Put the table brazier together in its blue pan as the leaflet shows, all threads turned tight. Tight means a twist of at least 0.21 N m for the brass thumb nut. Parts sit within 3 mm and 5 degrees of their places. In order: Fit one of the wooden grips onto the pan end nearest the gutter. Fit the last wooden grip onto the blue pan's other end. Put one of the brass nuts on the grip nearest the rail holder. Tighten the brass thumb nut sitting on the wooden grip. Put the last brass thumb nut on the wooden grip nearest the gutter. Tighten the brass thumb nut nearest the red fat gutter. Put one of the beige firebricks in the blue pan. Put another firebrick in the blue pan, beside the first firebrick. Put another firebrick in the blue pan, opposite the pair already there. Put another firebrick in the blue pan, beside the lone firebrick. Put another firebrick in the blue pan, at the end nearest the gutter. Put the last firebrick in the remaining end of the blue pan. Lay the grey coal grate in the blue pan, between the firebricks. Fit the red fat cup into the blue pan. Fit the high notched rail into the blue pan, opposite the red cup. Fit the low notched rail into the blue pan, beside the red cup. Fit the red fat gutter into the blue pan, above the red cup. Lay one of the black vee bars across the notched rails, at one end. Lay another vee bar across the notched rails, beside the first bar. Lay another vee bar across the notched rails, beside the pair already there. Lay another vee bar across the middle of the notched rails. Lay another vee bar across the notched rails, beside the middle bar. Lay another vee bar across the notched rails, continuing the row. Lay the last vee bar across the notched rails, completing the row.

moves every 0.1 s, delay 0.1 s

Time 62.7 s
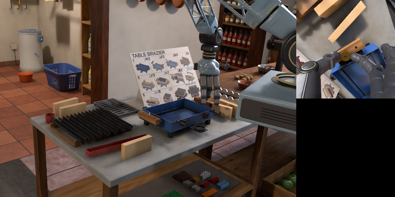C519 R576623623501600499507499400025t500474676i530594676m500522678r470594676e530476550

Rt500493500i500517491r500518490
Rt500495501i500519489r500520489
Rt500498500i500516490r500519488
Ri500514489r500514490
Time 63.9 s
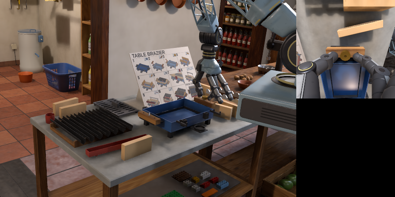C519 R576622623501600499561499421037t500469675i530624657m500529678r470618663e536470553

R500499500499452501500r500507494
R500500500499451500500
R500500499499451500500
R500499500499451501500
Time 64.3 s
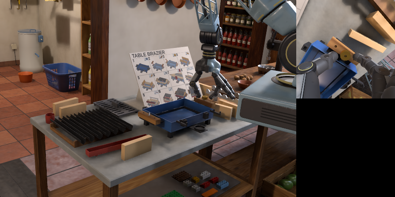C519 R576622622502600499599498486037t500469675i530624657m500529678r470624658e545463557

R500499500499450501500
R501499500500449501500e524487511
R500500500500448500500
R500500499499447500500
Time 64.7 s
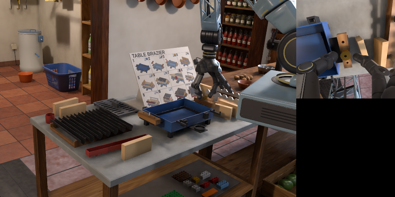C519 R576622622501600500584499554037t500469675i530624657m500529678r470625657e555457561

R500500500499446500500
R501499501499445501500
R501500500499444501500
R500500500499444500500
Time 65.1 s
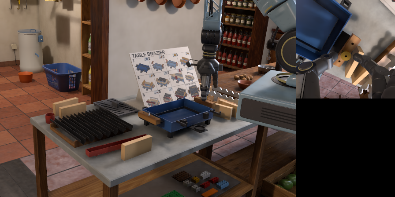C519 R576622623501600500523500597037t500469675i530624657m500529678r470625657e566453566

R500500500499444500500
R499499500499443500500
R501499500499443501500
R501500500499443501500
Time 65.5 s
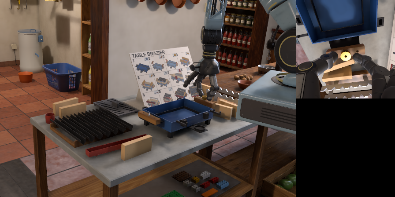C519 R576622622502600500445501584037t500469675i530624657m500529678r470625657e577450571

R501500500499444501500
R500500500499444500500e522498509
R500500500499444500500
R499500499499443501500
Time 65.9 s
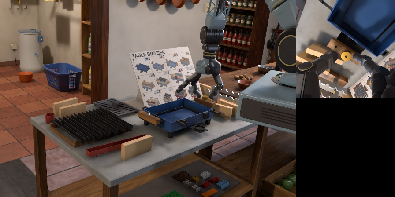C519 R577622622501600499404501529037t500469675i530624657m500529678r470625657e588449575

R500499500500443501500
R501499500500443501500
R500500500500444500500e522501510
R500501500499444500500
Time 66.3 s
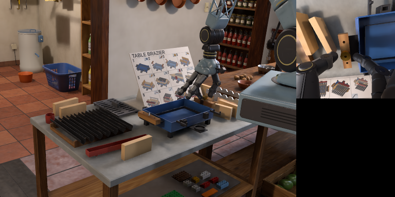C519 R577622622501600500419501442037t500469675i530624657m500529678r470625657e598449579

R500500500499443500500
R500500500499443501500
R500500499500444501500e524504510
R500501500500444501500
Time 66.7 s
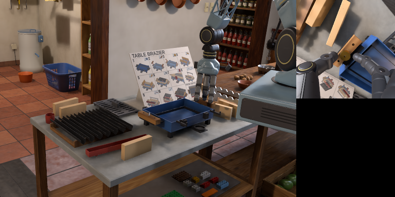C519 R577623622501600499486499401037t500469675i530624657m500529678r470625657e608450583

R500501500500446500500
R501501500500456500500
R501501500500468500500
R499501499500483500500e514505506
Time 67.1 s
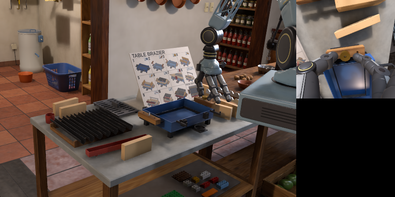C519 R577623622501600500552499415037t500469675i530624657m500529678r470625657e617452587

hold
hold
R500499500
hold
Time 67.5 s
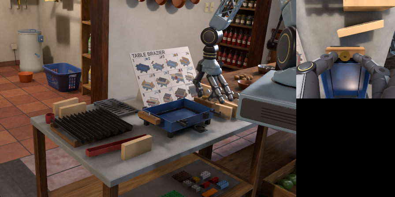C519 R577623622502600500560499420037t500469675i530624657m500529678r470625657e621453588

Rt500503500m500497500
R500501500t500506500m500493500
R499501500t500510500m500490500
Rt500502500i500500501m500496499
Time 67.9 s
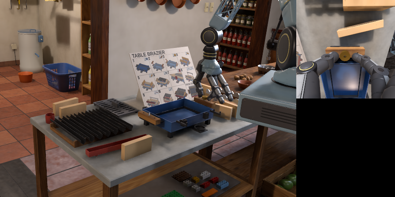C519 R577623622501600500560499420033t500471675i530624657m500526678r470625657e621453588

Rt500510497i500497503m500485495r500497503
Rt500517494i500493506m500474489r500493506
R500500500500507500500t500522491i500493506m500468485r500491508
R500499500500518500500i500492506r500492506
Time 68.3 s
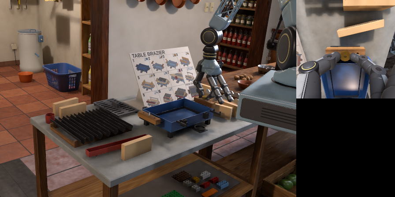C519 R577623622501600500560499420020t500476675i530620661m500520677r470621661e621453588

R500499500500533500500t500521491i500492506r500492506
R500499500500546500500t500521492i500492506r500493505
R500499500500554500500i500492505m500470486r500497502
R500499500500557500500i500492505e471493488
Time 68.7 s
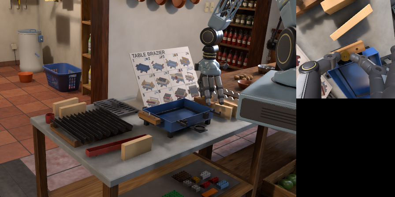C519 R577623622501600499513499401020t500477675i530611667m500520677r470608671e615452587

R500499500500558500500t500520492i500492505
R501499500501557499500i500492505
R501499499501557499500i500492504m500471487
R501499499500557499500
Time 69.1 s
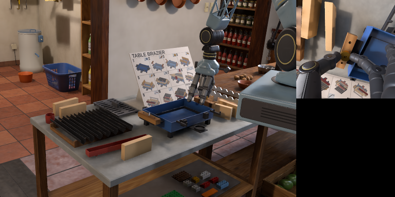C519 R576623622501600500437500422020t500477675i530602673m500520677r470605672e604450582

R501499499500557500500
R501499499500557500500t500519492i500496501
R501499499500557499500
R500499499500557499500t500518493i500498501m500471487
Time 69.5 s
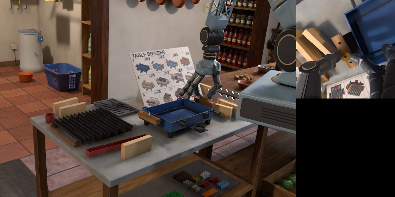C519 R576623623500600500400500492020t500477675i530596676m500520677r470605672e595449579

R500499499500557499500
R500499498501557499500m500472488
R500499498501557499500
R500499498500556499500
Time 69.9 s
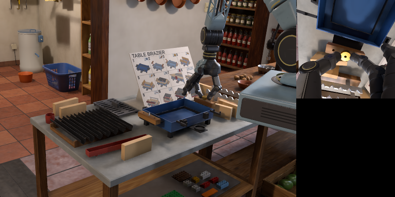C519 R576623623501600500419501559020t500477675i530595676m500520677r470605672e585450575

R500499498500556500500e471505487
R500500498500557500500
R499499498501557499500
R499499499500557499500t500516493m500473488
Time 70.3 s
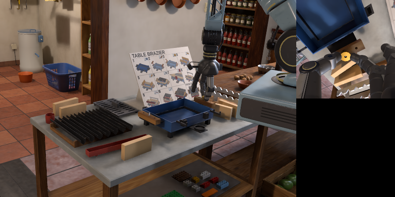C519 R576623623500600500496500600020t500477675i530595676m500520677r470605672e574451570

R499499499500556499500
R499499499501555500500
R499499499501554500500t500516494
R500499499501554500500r500503498
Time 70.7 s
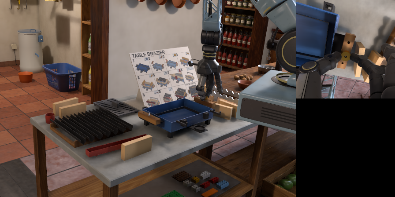C519 R576623623501600500568499573020t500477675i530595676m500520677r470605672e562455565

R499499499500554499500
R500499499500553499500
R500499499500552500500
R500499499501551500500
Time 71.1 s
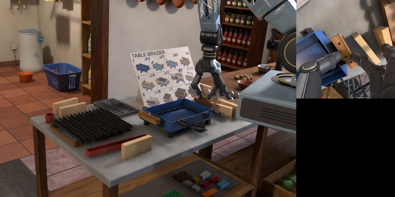C519 R576623622501600499600499506020t500477675i530595676m500520677r470605672e551460560

R500499500501550499500m500474489e475516486
R500499499501548499500
R500499499501548499500
R501499500501548500500e478517489
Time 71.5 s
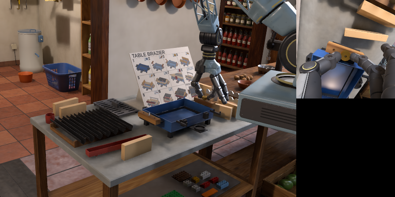C519 R576623622501600500580499441020t500477675i530595676m500520678r470605672e542466556

R501499500501548500500
R501499499501545500500t500515494m500476490
R501499499500539500500
R501499500500530500500
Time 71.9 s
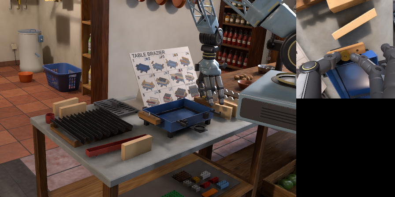C519 R576623623501600500534500406020t500477675i530595676m500520677r470606672e534472552

R501499500500517499500
hold
hold
Rm500478491
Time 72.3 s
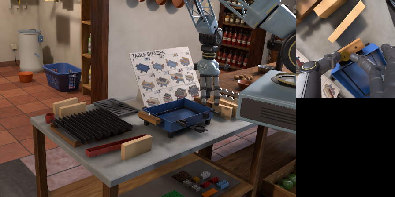C519 R576623623501600499506499400020t500477675i530595676m500520677r470605672e531475551

Rt500507497m500489496r500501499
Rt500499500m500499500r500501500
R501500500m500501500
R500500500r500502499
R500500500t500499500m500501500
Rr500499501
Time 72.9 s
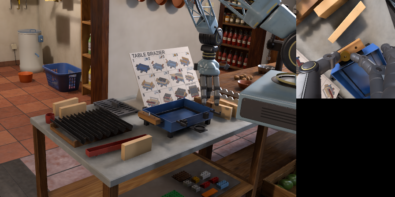C519 R576623623501600500507499400024t500475676i530595676m500522678r470605672e531475551

Rt500494500i500504498m500506500r500502499
Rt500493500i500516492m500508500r500510493
Ri500517491m500506500r500512491
Rt500498500i500516490r500509494
Ri500513491r500505496
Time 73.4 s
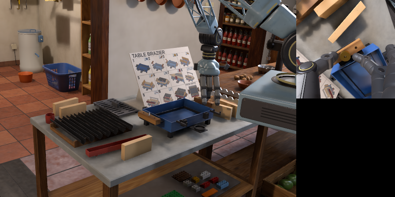C519 R576623623501600499507499400037t500469676i530607670m500528678r470612667e531475551

Ri500512490r500505496
Ri500509492r500508493
Ri500506495r500508493
R500499500500493500500
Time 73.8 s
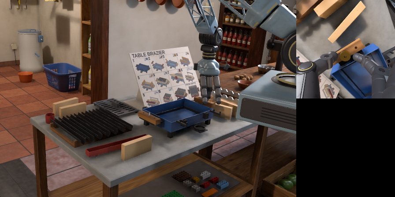C519 R576623623501600499507499400037t500468676i530621660m500529678r470619662e531475551

R500499500500482500500e505495502
R500499500499470501500
R501500500499460501500
R500499500499454500500e517485508
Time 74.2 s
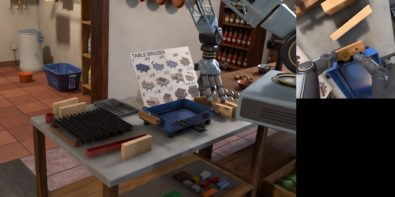C519 R576623622501600499529499404037t500468676i530625657m500529678r470624657e533473552

R501499500500452500500
R499499499499452500500e518485508
R501499500499452501500
R500499500499451501500
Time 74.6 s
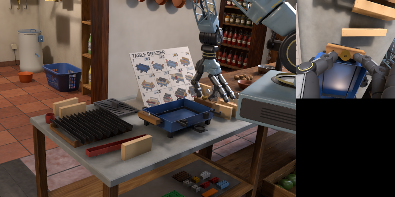C519 R576623622501600500582499442037t500468676i530625657m500529678r470624657e541466555

R500499500499451500500e521486510
R500499500499451500500
R500500500499450500500
R501500500500450501500e525487511
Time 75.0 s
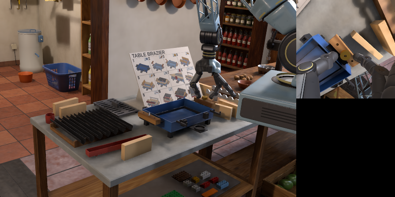C519 R576623622502600499600499508037t500468676i530625657m500529678r470624657e550460559

R501500500499449501500
R499499499499448501500
R500499500499446500500
R501500500499445500500
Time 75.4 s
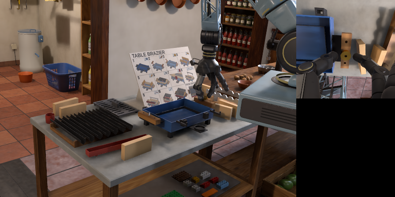C519 R576623622501600499569500572037t500468676i530625657m500529678r470624657e560455564

R500500500499444500500
R499500500499443501500
R500499500499443501500
R501500500499443501500
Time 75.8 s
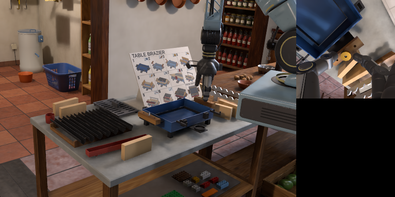C519 R576623622502600500497500600037t500468676i530625657m500529678r470625657e571452569

R500500500499444501500
R501500500499444500500e523497510
R500499500499443500500
R500500500499443500500
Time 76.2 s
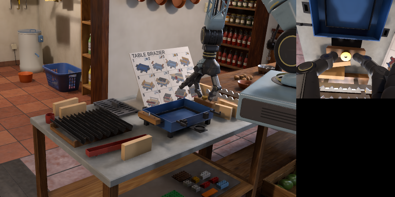C519 R576623622501600499426501567037t500468676i530625657m500529678r470624657e582450573

R500500500499443501500
R500500500499444501500
R500499500500444501500
R500500500500444501500e522500510
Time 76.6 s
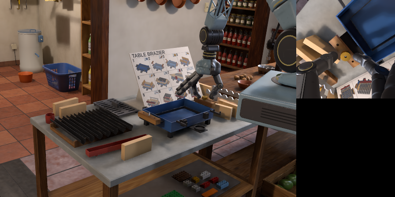C519 R576623622501600499400501492037t500468676i530625657m500529678r470624657e593449577

R500500500499443500500
R500500500499443500500
R500500500500443501500
R501500499500444501500
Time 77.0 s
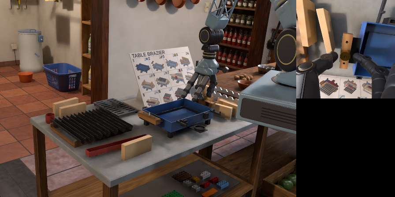C519 R576623622502600499437501423037t500468676i530625657m500529678r470624657e602449581

R501501499500444500500
R500501500499443500500
R500501500499444500500
R500500501500454501500
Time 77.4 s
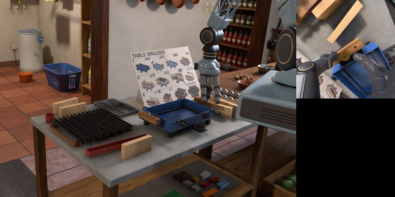C519 R577623622502600500512499401037t500468676i530625657m500529678r470625657e613451585

R499501499500466501500
R499501499500481500500
hold
R500500500500499500500
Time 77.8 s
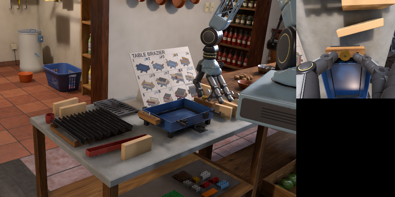C519 R577624622501600500560499420037t500468676i530625657m500529678r470624657e620453588

hold
hold
Rt500503500m500497500
Rt500506500m500493500
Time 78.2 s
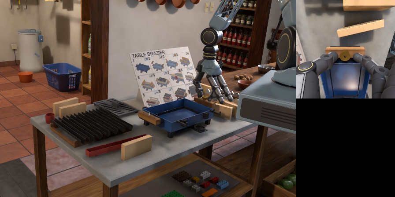C519 R577624622501600500561499420037t500468676i530625657m500529678r470624657e620453588

Rt500509500m500490500
R501499501t500504500m500495500
Rt500501500m500495500
Rt500506498i500498501m500489496r500498502
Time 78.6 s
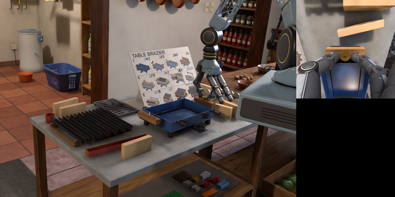C519 R577623622501600500560499420025t500474676i530625657m500522678r470624657e621453588

R500500500t500515494i500495504m500477490r500493506
Rt500519493i500492506m500473487
Rt500513495i500492506m500482492r500492506
Rt500507498i500492506m500488496r500492506
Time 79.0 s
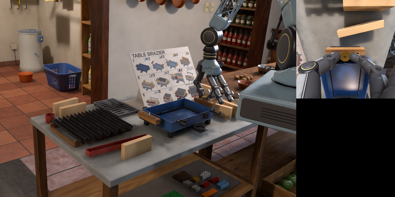C519 R577624622501600500560499420022t500475675i530621660m500520678r470621660e621453589

Ri500492505r500492506
Ri500492505r500492505
R500500500500505500500t500508497i500492505m500487495r500492505
R500500500500516500500i500492505r500492505
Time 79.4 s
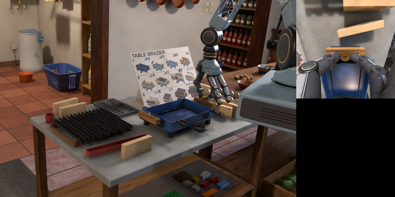C519 R577623622501600500560499420022t500475675i530610667m500520678r470610668e621453588

R500500500500530500500i500492505r500492505
R500500500500544500500t500509497i500492504m500486494r500492504e476493490
R500500500500553500500t500511496i500492504m500482493r500495502
R500499500500557500500t500514495i500494503m500479491r500497501
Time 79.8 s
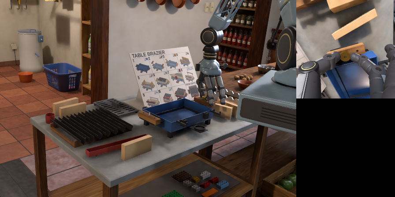C519 R577624622501600499535499406022t500475675i530602672m500520678r470602673e615452587

R500499500501557499500t500516494m500475489r500496501
R500499500501557499500t500518493m500472487
R500499500500557499500t500520492m500468485
R501499500500557500500m500469485
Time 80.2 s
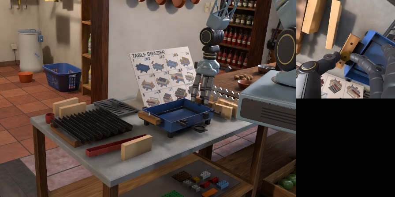C519 R576624622501600500449500414021t500476675i530595676m500520677r470595676e604450582

R501499500500557500500t500521492m500468485
R500499500501557499500t500520492m500468485
R501499500500557499500
R501499499500557499500t500519493i500499500m500469486
